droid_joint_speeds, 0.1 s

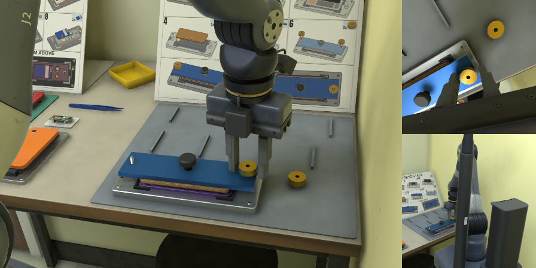R joints 15 37 98 0 46 164, 459 -104 54, 0 0 -100, 2 -100 0, 36. Torso joints 522. Base. Camera -52 -324 458, 73 43 -53, 47 -88 -6

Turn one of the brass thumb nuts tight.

[0.00, -0.01, 0.00, 0.00, 0.01, -0.32, 0.67, 0.000, 0.000, 0.000, 0.00]
